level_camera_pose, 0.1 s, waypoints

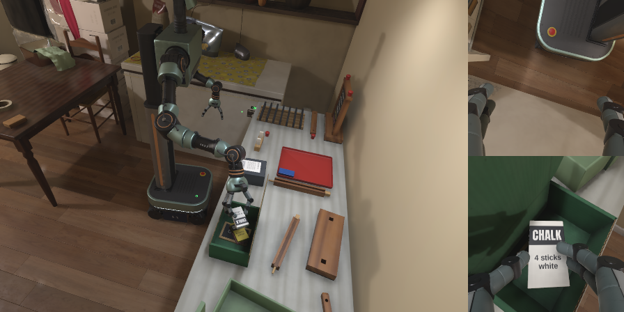R 87 884 688, 12 82 -56, -93 -10 -36, 39, tips 0 -29 145, 12 21 145, -12 33 147. L -75 1152 1796, -10 99 -9, -99 -11 -7, 126, tips 0 75 145, 12 -74 147, -12 -74 147. Base. Camera 1831, 5 65 76, 100 -8 0
R522721422512582444407490464039t500500500i500500500m500500500 L481788699490599491401489493126t500500500i500500500m500500500 B500500500

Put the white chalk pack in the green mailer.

R523731420512582444407490464024t500507498m500488498
